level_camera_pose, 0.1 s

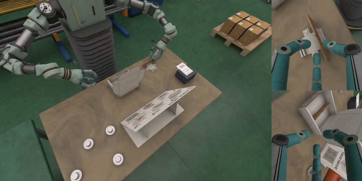R -245 676 486, 69 67 28, 70 -53 -48, 32, tips 0 -24 147, 20 12 147, -21 12 147. L 175 777 802, -50 78 -38, -60 0 80, 29, tips 0 22 146, 19 -12 146, -19 -11 147. Base. Camera 846, 3 85 52, 100 -4 0
R439669371569567528570447452032t500500500i500500500m500500500 L544694451450578462440500580029t500500500i500500500m500500500 B500500500

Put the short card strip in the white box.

L543700450450578462440500580028m501500500
